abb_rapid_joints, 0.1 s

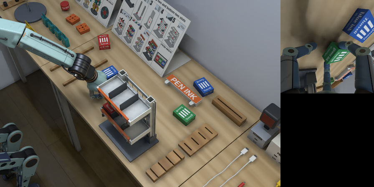R joints 40 33 84 33 39 -57, 517 -363 883, 40 -2 -92, 92 -6 40, 63, tips 0 -38 146, 36 20 146, -35 19 146. Torso joints 187. Base. Camera 44 -1197 2062, 39 48 -79, 77 -64 -1
MoveAbsJ [39.7,33.4,84.3,32.9,38.9,-57.4], vmax, fine, tool0;
g_MoveTo 62.9;
Set_thumb [0.0,-38.1,145.9];
Set_index [35.7,19.7,146.4];
Set_middle [-34.7,18.7,146.2];
Set_torso [187.1];
Set_base [0.0,0.0,0.0];

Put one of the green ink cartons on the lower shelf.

MoveAbsJ [41.0,31.7,90.2,48.3,33.1,-72.6], vmax, fine, tool0;
g_MoveTo 60.1;
Set_index [33.1,19.0,145.4];
Set_middle [-32.9,18.5,146.3];
